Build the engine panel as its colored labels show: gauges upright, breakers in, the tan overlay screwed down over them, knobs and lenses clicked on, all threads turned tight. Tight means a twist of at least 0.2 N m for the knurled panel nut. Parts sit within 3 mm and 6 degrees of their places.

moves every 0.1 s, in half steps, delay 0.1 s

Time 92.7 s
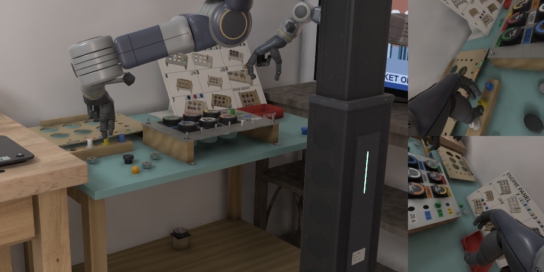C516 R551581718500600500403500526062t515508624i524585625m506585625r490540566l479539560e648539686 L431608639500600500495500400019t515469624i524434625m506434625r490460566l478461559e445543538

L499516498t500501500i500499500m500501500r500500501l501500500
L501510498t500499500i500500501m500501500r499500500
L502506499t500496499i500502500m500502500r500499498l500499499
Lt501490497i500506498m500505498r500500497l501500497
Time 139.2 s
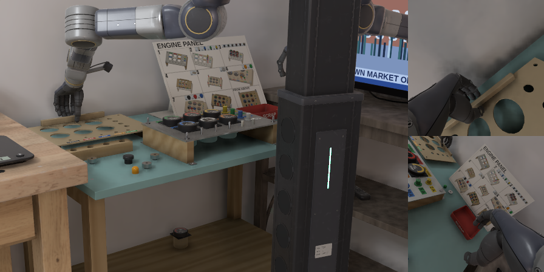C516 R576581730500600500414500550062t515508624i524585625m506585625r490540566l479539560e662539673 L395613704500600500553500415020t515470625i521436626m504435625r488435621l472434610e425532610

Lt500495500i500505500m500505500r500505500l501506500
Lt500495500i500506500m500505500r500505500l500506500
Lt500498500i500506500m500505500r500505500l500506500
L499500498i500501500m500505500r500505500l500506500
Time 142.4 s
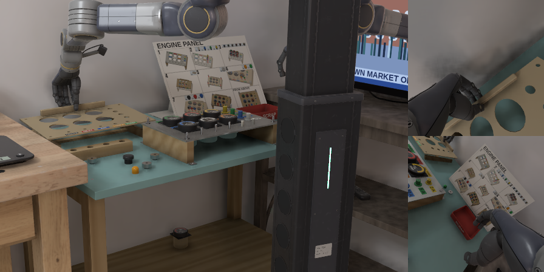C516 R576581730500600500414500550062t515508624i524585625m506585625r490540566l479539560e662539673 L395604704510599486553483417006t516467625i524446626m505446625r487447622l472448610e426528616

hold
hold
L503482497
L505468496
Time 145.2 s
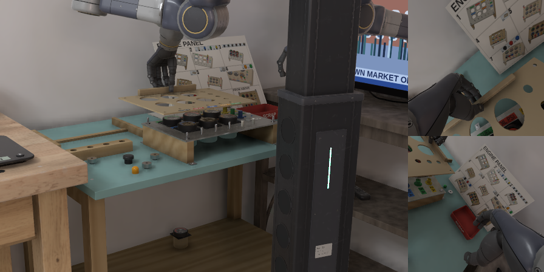C516 R576581730500600500414500550062t515508624i524585625m506585625r490540566l479539560e662539673 L474586692512598483556479420006t516467625i522445626m504446625r488448621l472448610e429514622

L563508489498500499500
L553512490
L539518491
L525522493
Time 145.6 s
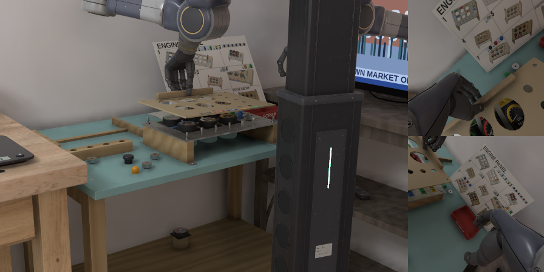C516 R576581730500600500414500550062t515508624i524585625m506585625r490540566l479539560e662539673 L486588690511598482556479420006t516467625i522445626m504446625r488448621l472448610e433515632

L513526494
L503524497
L499514498
hold
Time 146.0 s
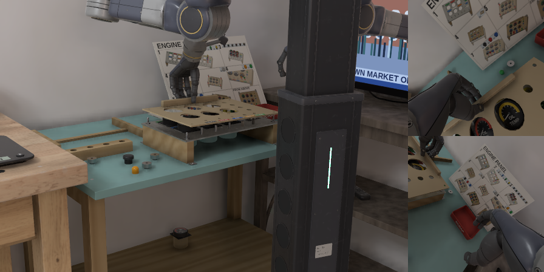C516 R576581730500600500414500550062t515508624i524585625m506585625r490540566l479539560e662539673 L490595689512598482556478420006t516467625i522445626m504446625r488448621l472448610e434519636

hold
hold
L499498498499502496500
L499500498502508491500e491498482
L499502498502510491500
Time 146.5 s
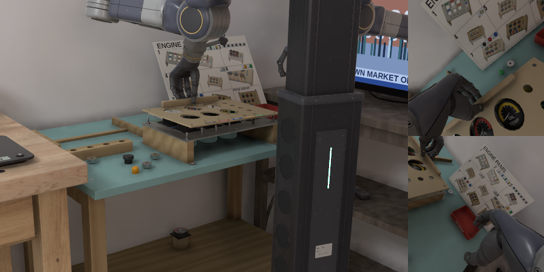C516 R576581730500600500414500550062t515508624i524585625m506585625r490540566l479539560e662539673 L490595689512598482555478420006t516467625i522445626m504446625r488448621l472448610e434520636

L499502496
L499502496
hold
Lt501461480i498521490r501503499
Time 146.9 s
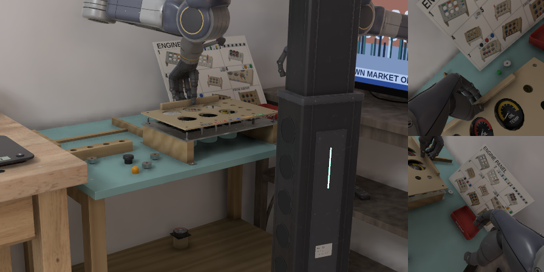C516 R576581730500600500414500550062t515508624i524585625m506585625r490540566l479539560e662539673 L490596689515597482551477417006t516467625i522445626m504446625r488448621l472448610e433520633

hold
hold
hold
hold
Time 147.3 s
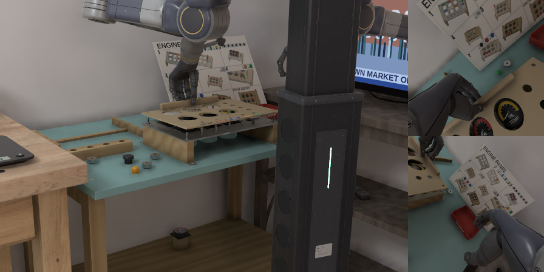C516 R576581730500600500414500550062t515508624i524585625m506585625r490540566l479539560e662539673 L490596689515597482551477417006t515466625i520445626m504446625r488448621l472448610e433520633

L499498498
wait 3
L501498498502502499500
L501502498
L501504498500502500500
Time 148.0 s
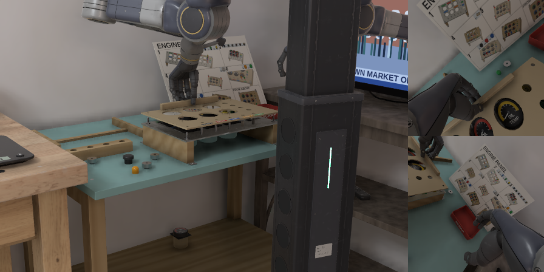C516 R576581730500600500414500550062t515508624i524585625m506585625r490540566l479539560e662539673 L490596689515597483551478417006t515466625i519445626m504446625r488448621l472448610e432520633

L501506498
L499506498
L499506498
L499506498m501504499r500502499
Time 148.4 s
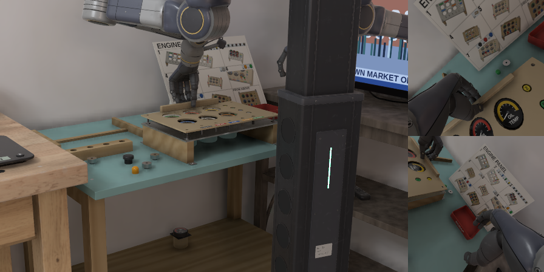C516 R576581730500600500414500550062t515508624i524585625m506585625r490540566l479539560e662539673 L490598689514598483550478416006t515466625i519445626m504446625r488448621l472448610e433521633

L499508498
L499508498
hold
hold
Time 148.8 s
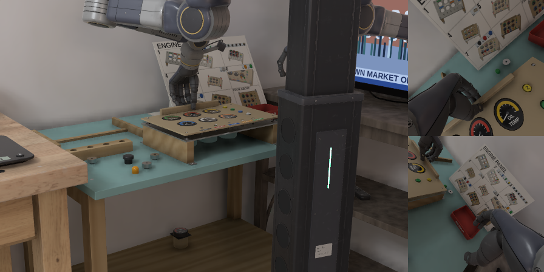C516 R576581730500600500414500550062t515508624i524585625m506585625r490540566l479539560e662539673 L490600689514598483550478416006t515466625i519444626m504445625r488447621l472448610e433522634

L499498498
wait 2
L499500498
L501502498
L501502498
L499502498500500500500
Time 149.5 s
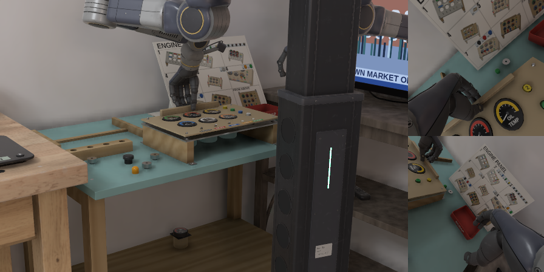C516 R576581730500600500414500550062t515508624i524585625m506585625r490540566l479539560e662539673 L490600690514598483550478416006t515466625i519444626m504445625r488447621l472448610e433523634

L499504496502500499500
L501504496502500501500
L501504496503500503500
L501504498505500503500
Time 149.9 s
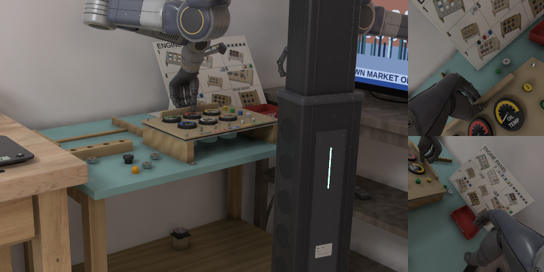C516 R576581730500600500414500550062t515508624i524585625m506585625r490540566l479539560e662539673 L490602689513598485550481416006t514466625i519444626m504445625r488447621l472448610e433524634

hold
hold
L499504498500500500500t501479493i500511496m500502500r500501500
Lt500501500i500501500m500501500r500501500
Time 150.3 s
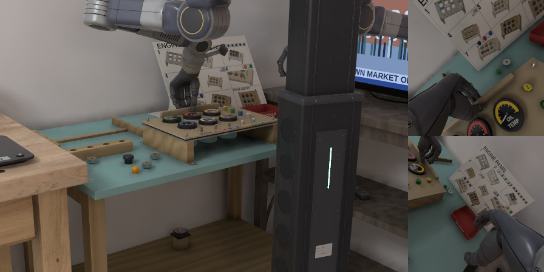C516 R576581730500600500414500550062t515508624i524585625m506585625r490540566l479539560e662539673 L490602690512599487551483415006t514466625i519444626m504445625r488447621l472448610e433524634

L499500498t500501500i500498500m500498500r500498500l500498500
Lt500502500i500497500m500497500r500497500l500497500
Lt500502499i500496499m500495500r500495500l500495500
Lt500505499i500493500m500492500r500491500l499490500
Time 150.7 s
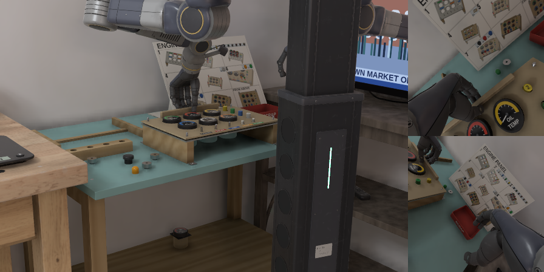C516 R576581730500600500414500550062t515508624i524585625m506585625r490540566l479539560e662539673 L490602690512599487551483415012t515469625i519442626m504443625r488445621l472446610e433524634

Lt500509499i501490500m500489500r500491500l500485500
Lt500505499r500490500
Lt500502500l501492500
Lt500499500
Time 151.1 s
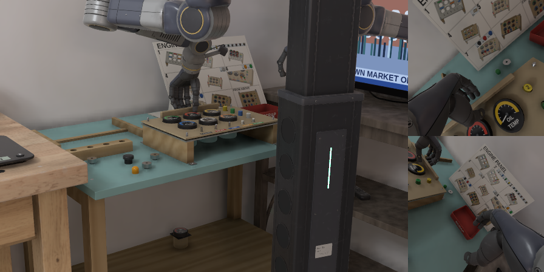C516 R576581730500600500414500550062t515508624i524585625m506585625r490540566l479539560e662539673 L490602690512599487551483415029t515476624i520432626m504432625r488434621l472431610e433524634

hold
hold
Li501500500
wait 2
L499482498
L499466496
L492462492502504501500
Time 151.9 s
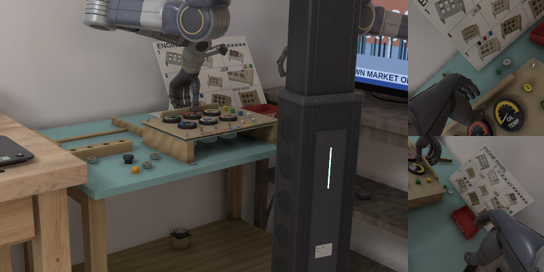C516 R576581730500600500414500550062t515508624i524585625m506585625r490540566l479539560e662539673 L490602690512598487551483415029t515475624i521432626m504432625r488432621l472429610e433524634

L482460486502508501500
L461462471504516501500e475466430
L439466461507522504500e468460397
L429470451510528506500e473464371
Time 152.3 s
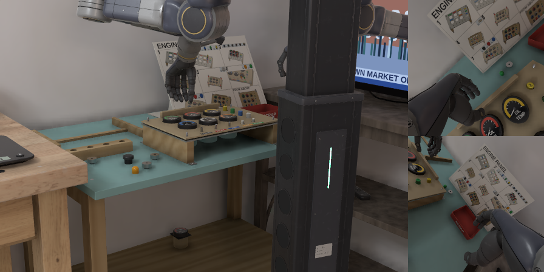C516 R576581730500600500414500550062t515508624i524585625m506585625r490540566l479539560e662539673 L486592687510599489545486412029t515475624i521432626m504432625r488432621l473429610e429518625

L426472448510532506500e485466355
L426476448509534504500e502470350
L426480448509534504500e514498347
L429486451510530506500e526502366
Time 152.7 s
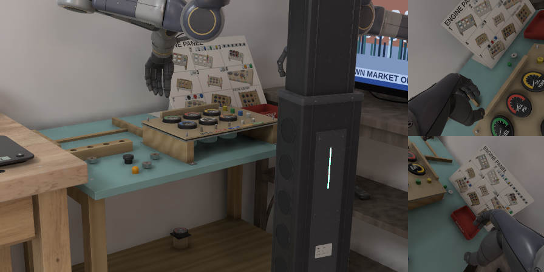C516 R576581729500600500414500550062t515508624i524585625m506585625r490540566l479539560e662540673 L469586676504600494523494403029t515475624i521432626m504432625r488432621l473429610e426510594

L436494457507524504500e531492400
L452504470505516503500e523494442
L470512481503510503500
L487510489
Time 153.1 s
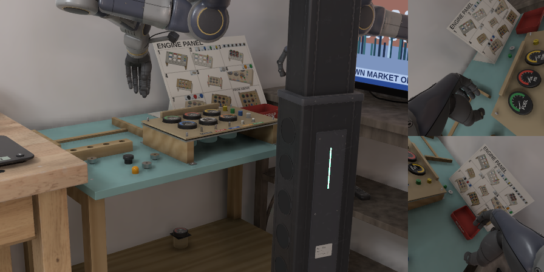C516 R576581729500600500414500550062t515508624i524585625m506585625r490540566l479539560e662539673 L456585668501600500505500400029t515475624i521432626m504432625r488432621l472429610e432509571

hold
hold
hold
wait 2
Lt500503501i500495501m500498501
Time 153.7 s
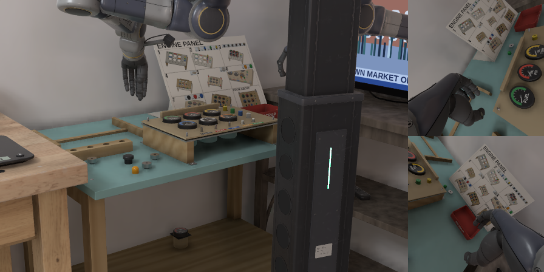C516 R576581730500600500414500550062t515508624i524585625m506585625r490540566l479539560e662539673 L454586666500600500503500400029t515475624i521432626m504432625r488432621l472429610e432510569

Lt500514502i501484502m500488502r500511495l501504499
Lt500527501i502471501m501475502r501525476l505522488
Lt501529499i502470498m502471501r502528455l507532469
Lt501524497i501481497m502474498r501516457l504524458
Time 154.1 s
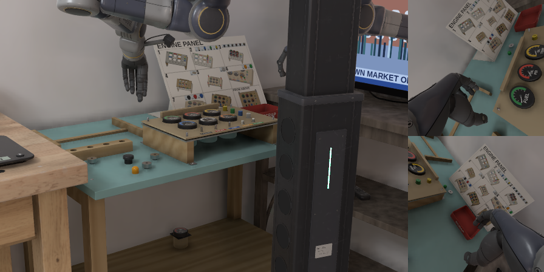C516 R576581730500600500414500550062t515508624i524585625m506585625r490540566l479539560e662539673 L454586667500600500503500400069t514495626i523408628m505414627r489452605l476445603e432510569

Li501491497l501508466
Ll500500481
Lr501500498
Lr500499496l501500496 B499500501
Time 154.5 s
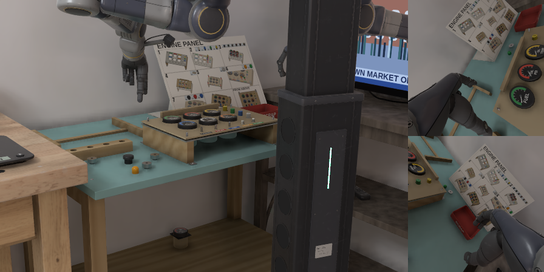C516 R576581730500600500414500550062t515508624i524585625m506585625r490540566l479539560e662539673 L454586667500600500503500400096t515512623i524398626m506394625r490461570l478461562e432510569

Lr500499496 B491499509
Ll500500499 B477496524
B463493539
B452491549
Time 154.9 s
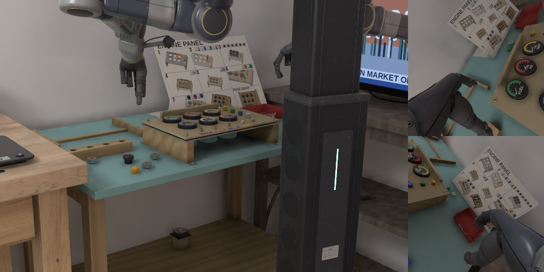C516 R572581726500600500411500546062t515508624i524585625m506585625r490540566l479539560e662539672 L453587657500600500508500400096t515513623i524399626m506394625r490460567l479461559e436510561

B447490554
B448490553
B456492546
B468494535
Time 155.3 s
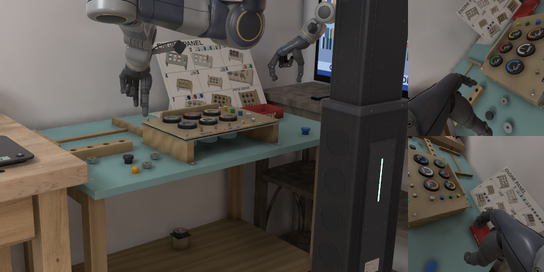C516 R567580708500600501405500533062t515508624i524585625m506585625r490540566l479539560e662539669 L459586622500600501523501403096t515513623i524399626m506394625r490460566l479461559e457510523

B483497519
hold
hold
hold
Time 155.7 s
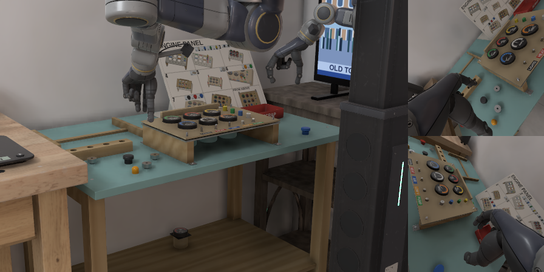C516 R564581701500600501403500526062t515508624i524585625m506585625r490540566l479539560e661539669 L462586609500600501529501404096t515513623i524399626m506394625r490460566l479461559e467510509

hold
hold
hold
hold
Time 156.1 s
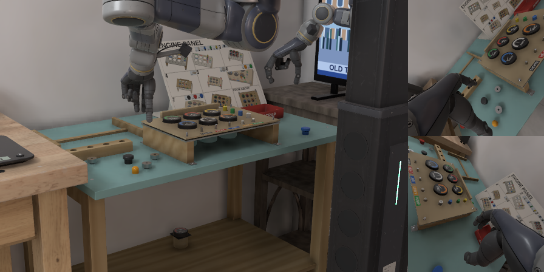C516 R564581701500600500404500526062t515508624i524585625m506585625r490540566l479539560e661539669 L462586609500600500529500404096t515513623i524399626m506394625r490460566l479461559e466510509

hold
hold
hold
R489504507t500508500i500491500m500492500 L503518497t500492502i500506500m500509500
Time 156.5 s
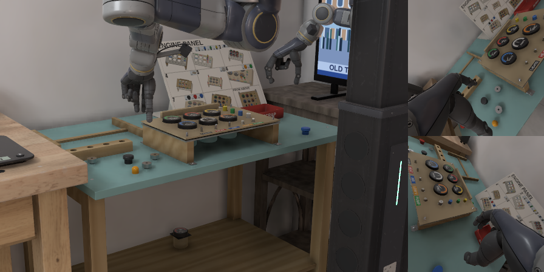C516 R564581702500600500404500526062t515508624i524585625m506585625r490540566l479539560e661539669 L462586609500600500529500404096t515513623i524399626m506394625r490460566l479461559e466510509

R474512518t500512500i500488500m500488500 L503540497t500488501i500509499m500512500
R458522530t500501500i499499500m500499500 L501564498t500487501i500509499m500512500
R447530540t500506499i499498500m500498499r500500499l500500499 L499580498t499488500i500509499m500512500
R436534545500498500500t500502500i500497500m500497500r500499500l500500499e438508546 L502584499t499488500i500513500m500512500
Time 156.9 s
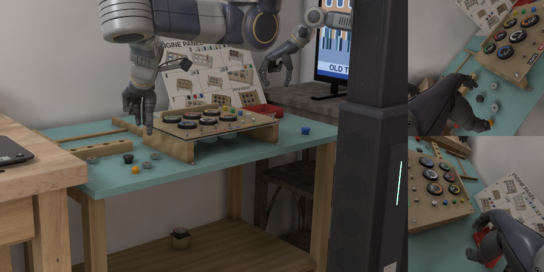C516 R557585707500600500403500526049t515515625i524579625m506578626r490540566l479539560e656541674 L462597609500600500529500404078t515500624i524408625m506406625r490460566l479461559e464517510

R432534548t500504500i500495500m500495500r500500501l501500500e428506547 L504576499t500488500i500513500m500512500
R431536550t500501500i500499500m500499500r500500501l500500501e428514539 L503556497t500489500i500513500m500512500
R430536548t501508499i500497500m500497499r500501499l500500499e422516534 L503538495t500490500i500505500m500511500
R427536545502498501500t500502500i500499500m500499500r500500499l500500501e419514531 L501520498t500492500i500505500m500505500
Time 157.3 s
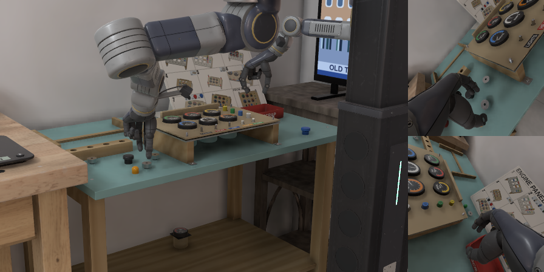C516 R543592717501600500403501525041t515518624i524575625m506575625r490540566l479539560e641543683 L462611609500600500529500404051t515487625i524422625m506420625r490460566l479461559e464533510

R425536543t500504500i500497500m500497500l501500500e416514525 Lt500498500i500502500m500503500
R423536536t500498500i500500501m500500501r500500501l500500501e414514519 Lt500501500i500500501
R424534525t500498500i500501500e414512513 Lt500496499i500502500m500504499r500500499l500500499
R431528506501498502500i500501500m500501500e427508508 Lt500498500i500501500m500501500l501500500
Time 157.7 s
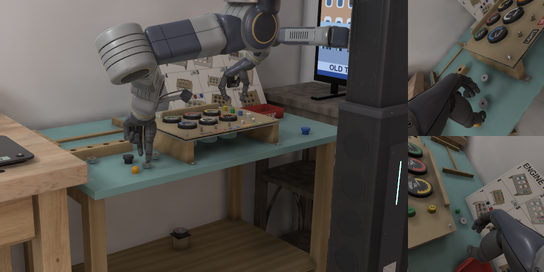C516 R524602727501600500403501524036t515522624i524573626m506573625r490540566l479539560e622546689 L462614609500600500529500404041t515482625i524426626m506426625r490460566l479461559e464535510

R440524492e440510502 Lt500495499i500503499m500502499
R448530483 Lt500501500i500499500m500499500l500500501
R457534481 Lt500501500i500499500
R473534487 Lm500498501
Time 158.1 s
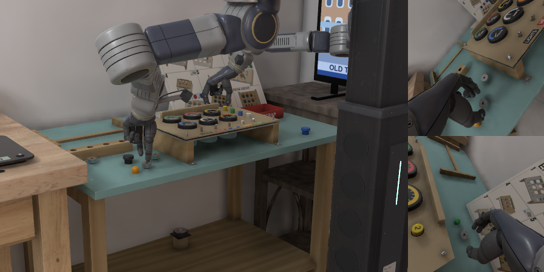C516 R511608725500600500403500523038t515520624i524574626m506573625r490540566l478539560e608549690 L462614609500600500529500404036t515478624i524427625m506428624r490460566l479461559e464535510

R488530493
R497514497
hold
R504498499
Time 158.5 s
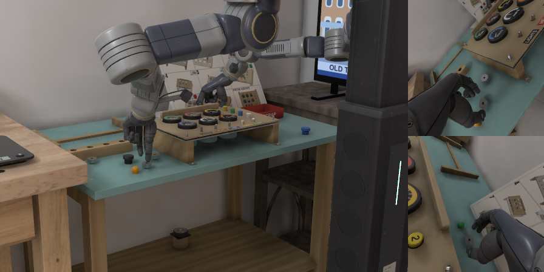C516 R508613724500600500403500523038t515520624i524574626m506573625r490540566l478539560e604552689 L462614609500600500529500404038t515479624i524427625m506426625r490460566l478461560e464535510

hold
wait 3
R504498501
hold
hold
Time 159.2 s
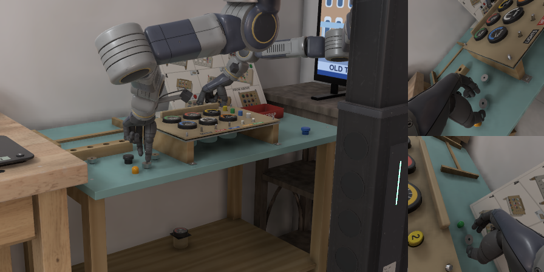C516 R508613724500600500403500523038t515520624i524574626m506573625r490540566l478539560e604552689 L462614609500600500529500404038t515479624i524427625m506426625r490460566l478461560e464535510

hold
R501500498 L504506501t500498500i500501500m500501500
L504514501t501494499i500503499m500503499r500500499l501500499
L504520499t500499500i500501500m500501500r500500501l501500500
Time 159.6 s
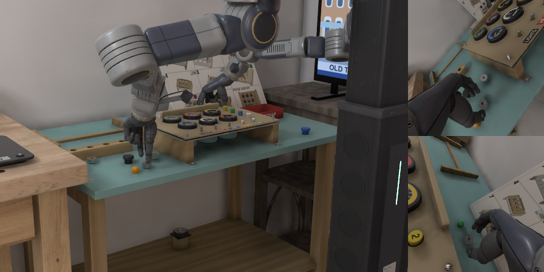C516 R508614724500600500403500523038t515520624i524574626m506573625r490540566l478539560e604552689 L463615609500600500529500404037t515479624i524427625m506427625r490460566l478461560e464536510

L502520499t500495500i500502500m500503500r500500499l500500499
L502518499t500501500i500499500m501500500r500500501l500500501
L501514498t500495499i500502500m500503499r500500499l500500499
L501508498t500497500i500504500m500505500r500500501l501500500
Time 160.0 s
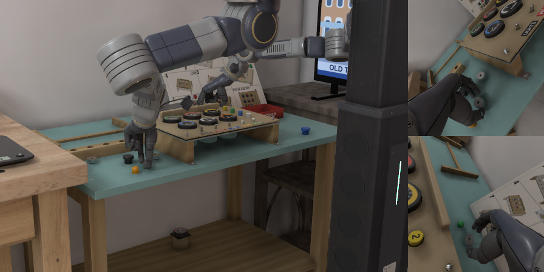C516 R508614724500600500403500523038t515520624i524574626m506573625r490540566l478539560e604552689 L463619609500600500529500404031t515475624i524429625m506429625r490460566l479461560e465540510

Lt500498501i500503501m500504501
L502500499t500499501i500504501m500504501l500500501
Lt500497500i500505500m500505500
Lt500496500i500507500m500506500
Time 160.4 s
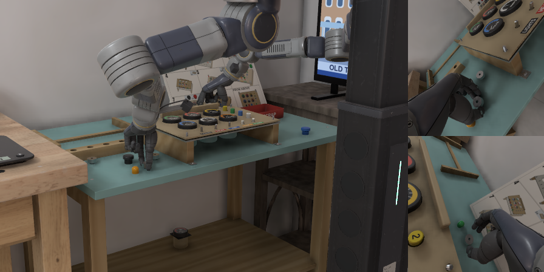C516 R508614724500600500403500523038t515520624i524574626m506573625r490540566l478539560e604552689 L463620609500600500529500404025t515473624i524432626m506434626r490460566l479461559e465541510

Lt500496500i500507500m500503500
Lt500501500i500506500m500500499
Lt500497499i500502499m500503499
L502498499t500492498i499502498m500505498r500500498l500500498
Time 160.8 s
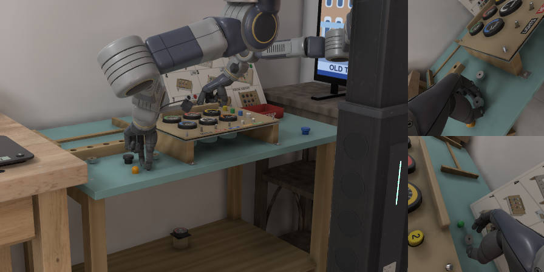C516 R508614724500600500403500523038t515520624i524574626m506573625r490540566l478539560e604552689 L463620609500600500529500404020t515473625i524439626m506436626r490460566l478461560e465541510

L502484499t501489497i499502498r500500497l501500497
L504466499i499503499
L509448502m500505498r500500497l501499497e489458505
L514438506i499504499r500500497
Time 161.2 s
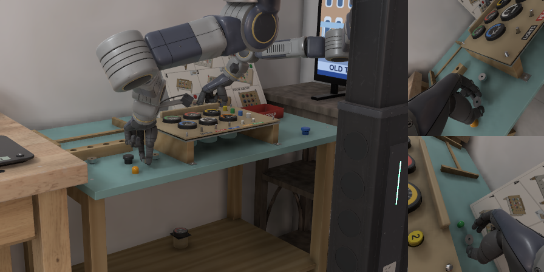C516 R508614724500600500403500523038t515520624i524574626m506573625r490540566l478539560e604552689 L463615609500600500529500404018t516471624i524438625m507437626r490460563l479461557e465538510

L524438510i499505499l500500498
L533442516t500491498r500500497l500500498
L543452521m499506498l500500498
R502498499 L551460526r500499497l500499498
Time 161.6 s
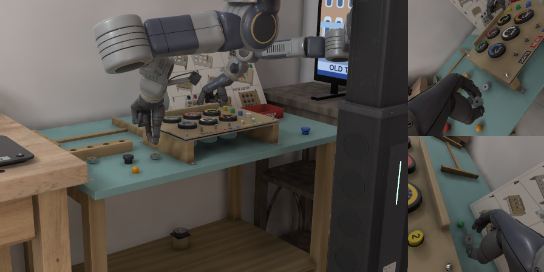C516 R508614724500600500403500523038t515520624i524574626m506573625r490540566l478539560e604552689 L469602612500600500529500404018t516471624i523438626m507437626r490460560l479460554e463531511

L562468531t500490498l500499498e472516547
L570474535r500499498l500499498
L565482532t500489497r500499498
L553490527t500488497i500505498m500506498l500499499
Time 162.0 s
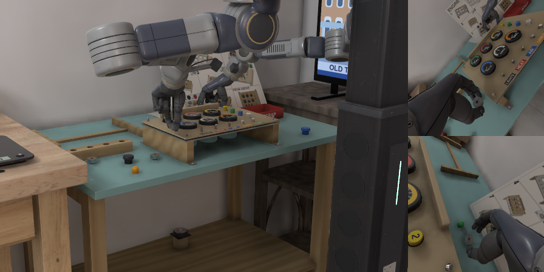C516 R508614724500600500403500523038t515520624i524574626m506573625r490540566l478539560e604552689 L482595619500600500529500404018t516471624i523439626m506438625r490459557l478459552e457534521

L536502517r499499499
L521512507r499498499
L509510502m500507497
hold
